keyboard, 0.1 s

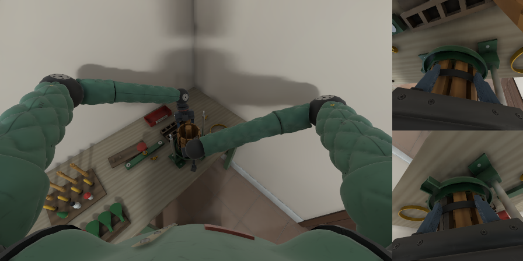R -24 752 430, -10 89 45, -97 0 -23, 68. L -58 749 577, 11 88 -45, 97 0 24, 71. Base. Head 0 52. Camera 862, 0 79 61, 100 0 0

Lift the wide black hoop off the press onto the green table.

R> d1 r1 w3 q1 x1 L> a1 r1 s2 q1 x1
